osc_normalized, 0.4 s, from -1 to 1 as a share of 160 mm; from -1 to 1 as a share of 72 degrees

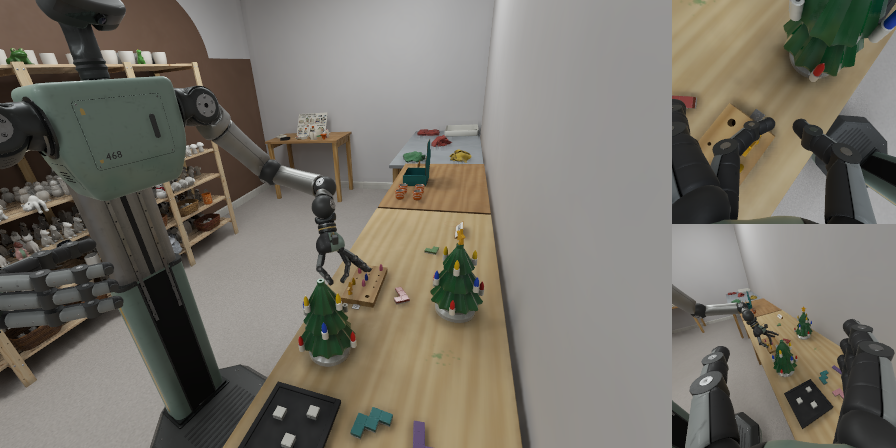R 533 -281 492, 22 97 -11, 97 -23 -3, 126, tips 0 -75 145, 23 74 147, 0 74 147, -23 74 147. L 512 276 112, 38 -38 -84, -71 -71 0, 20, tips 0 20 145, 23 -102 129, 0 -18 147, -23 -103 129. Base. Camera 1010 -387 688, -53 73 -42, 83 55 -9

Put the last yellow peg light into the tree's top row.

[0.000, 0.000, 0.000, 0.000, 0.000, 0.000, -1.00, 0.000, 0.000, 0.000, 0.000, 0.000, 0.000, 0.000, 0.000, 0.000, 0.000, 0.000, 0.000, -0.052, 0.521, -0.088, -0.002, 0.002, 0.101, 0.68, 0.000, 0.000, 0.000, 0.000, 0.000, 0.000, 0.000, 0.000, 0.000, 0.000, 0.000, 0.000, 0.000, 0.000, 0.000]
